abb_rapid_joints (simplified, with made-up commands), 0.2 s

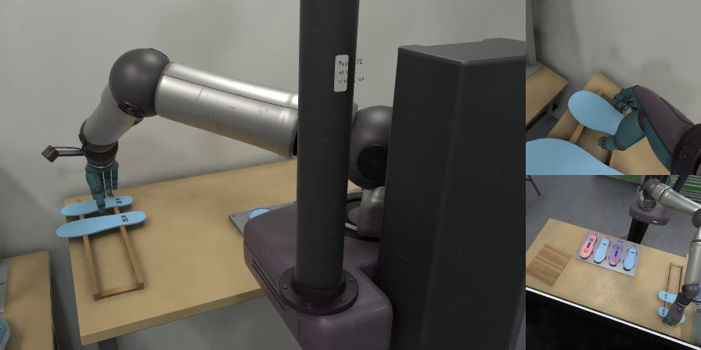R joints -53 78 -45 56 37 26 20, 688 349 26, 0 0 -100, 100 2 0, 71, tips 15 4 124, 21 90 125, 4 90 126, -12 90 121, -28 92 108. Torso joints 750. Base. Camera -456 381 555, 85 -34 -40, -38 -93 -1
MoveAbsJ [-52.5,78.1,-44.8,56.4,37.2,26.3,20.5], v10, fine, tool0;
g_MoveTo 71.2;
Set_thumb [15.2,3.6,124.3];
Set_index [21.4,89.7,125.4];
Set_middle [4.0,89.7,125.7];
Set_ring [-12.4,90.1,121.1];
Set_little [-28.0,92.2,108.2];
Set_torso [749.8];
Set_base [0.0,0.0,0.0];

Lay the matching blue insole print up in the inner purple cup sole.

MoveAbsJ [-52.4,78.2,-44.6,56.4,37.2,26.3,20.4], v10, fine, tool0;
g_MoveTo 60.3;
Set_thumb [15.2,9.6,124.3];
Set_index [21.4,84.7,125.4];
Set_middle [4.0,84.7,125.7];
Set_ring [-12.4,84.1,121.2];
Set_little [-27.0,87.2,109.2];
Set_base [0.0,-0.1,0.0];
